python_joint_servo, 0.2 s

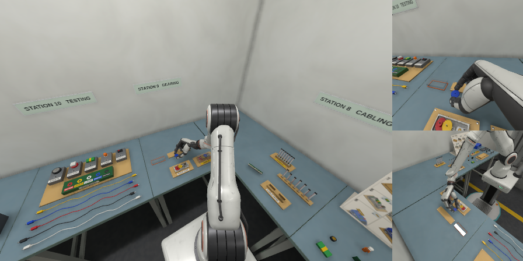R joints 30 42 110 -74 -59 104, 636 -67 72, 6 67 -74, 100 -3 6, 11, tips 22 43 177, 22 88 179, 9 62 97, -14 58 86, -30 57 78. Torso joints 540. Camera 16 114 837, 67 -37 -64, -48 -88 0
arm.servo_j([0.531, 0.733, 1.917, -1.288, -1.037, 1.822])
arm.gripper.move(0.011)
arm.move_thumb(0.022, 0.043, 0.177)
arm.move_index(0.022, 0.088, 0.179)
arm.move_middle(0.009, 0.062, 0.097)
arm.move_ring(-0.014, 0.058, 0.086)
arm.move_little(-0.030, 0.057, 0.078)
torso.move(0.540)

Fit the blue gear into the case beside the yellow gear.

arm.servo_j([0.594, 0.691, 2.015, -1.297, -1.078, 1.771])
arm.gripper.move(0.000)
arm.move_thumb(0.022, 0.047, 0.176)
arm.move_index(0.023, 0.084, 0.178)
arm.move_middle(0.009, 0.062, 0.098)
